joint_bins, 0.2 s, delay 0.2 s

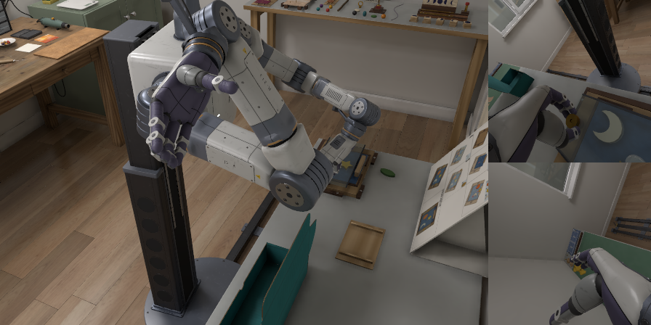R joints 79 13 14 131 108 107 -96, 301 -534 644, 66 -75 5, -62 -58 -53, 96, tips 15 -12 123, 21 106 124, 4 106 125, -13 107 122, -28 104 102. L joints 35 43 -49 102 90 -92 -86, 394 172 53, 0 0 -100, 66 75 0, 21, tips 15 -28 124, 24 -63 125, 6 -64 125, -10 -43 56, -22 -41 51. Torso joints 720. Base. Camera 524 -985 940, -27 76 -59, 95 31 -3

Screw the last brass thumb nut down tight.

128 128 128 128 128 128 128 255 128 128 128 128 128 128 128 128 128 128 128 128 128 128 128 99 143 142 156 86 175 216 94 127 130 128 128 125 128 128 126 128 128 128 133 128 130 132 128 128 128 128
